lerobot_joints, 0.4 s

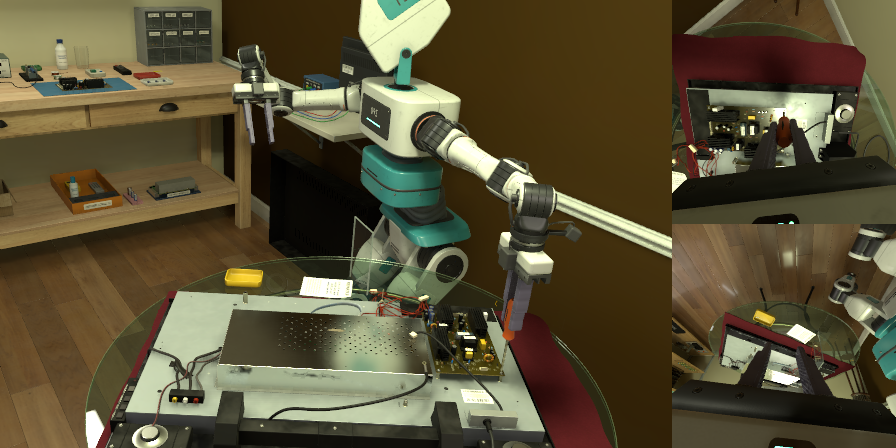R joints 79 27 -45 91 -83 99 153, 480 -44 337, 0 57 -82, -100 -1 0, 46. L joints 127 94 -98 39 -115 105 112, 182 810 215, -1 1 -100, 16 99 1, 23. Torso joints 301. Base. Camera 923 1664 888, -34 -84 -42, -94 35 6
{"right_j1.pos": 78.6, "right_j2.pos": 27.4, "right_j3.pos": -45.1, "right_j4.pos": 90.7, "right_j5.pos": -82.8, "right_j6.pos": 99.0, "right_j7.pos": 152.8, "right_grip.pos": 36, "left_j1.pos": 126.8, "left_j2.pos": 94.4, "left_j3.pos": -98.4, "left_j4.pos": 38.9, "left_j5.pos": -115.0, "left_j6.pos": 105.2, "left_j7.pos": 111.9, "left_grip.pos": 18, "t1.pos": 301.4, "forward.pos": 0.0, "left.pos": 0.0, "turn_left.pos": 0.0}

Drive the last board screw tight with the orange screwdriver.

{"right_j1.pos": 78.8, "right_j2.pos": 27.1, "right_j3.pos": -45.2, "right_j4.pos": 90.5, "right_j5.pos": -82.8, "right_j6.pos": 99.0, "right_j7.pos": 152.8, "right_grip.pos": 36, "left_j1.pos": 123.8, "left_j2.pos": 94.1, "left_j3.pos": -97.3, "left_j4.pos": 37.2, "left_j5.pos": -112.8, "left_j6.pos": 104.0, "left_j7.pos": 59.5, "left_grip.pos": 0, "t1.pos": 300.9, "forward.pos": 0.0, "left.pos": 0.0, "turn_left.pos": 0.0}
